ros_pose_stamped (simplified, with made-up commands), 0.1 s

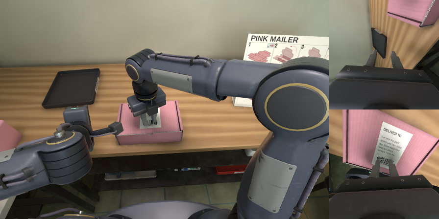R 398 33 88, 0 0 -100, 44 -90 0, 25. L 361 219 162, 81 27 -51, -53 -1 -85, 40. Base. Camera 49 -3 540, 66 -4 -75, -5 -100 0
right_pose: {position: {x: 0.3975, y: 0.0328, z: 0.0883}, orientation: {x: -0.974, y: -0.226, z: -0.001, w: 0.002}}
right_gripper: {position: 0.0247}
left_pose: {position: {x: 0.3612, y: 0.2194, z: 0.1616}, orientation: {x: -0.662, y: 0.565, z: -0.255, w: 0.422}}
left_gripper: {position: 0.0404}
base: {forward: 0.0000, left: 0.0000, turn_left: 0.000}

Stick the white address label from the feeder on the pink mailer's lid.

right_pose: {position: {x: 0.3972, y: 0.0325, z: 0.0778}, orientation: {x: -0.974, y: -0.225, z: 0.001, w: 0.002}}
left_pose: {position: {x: 0.3616, y: 0.2193, z: 0.1613}, orientation: {x: -0.662, y: 0.565, z: -0.255, w: 0.422}}
base: {forward: 0.0000, left: -0.0001, turn_left: 0.000}
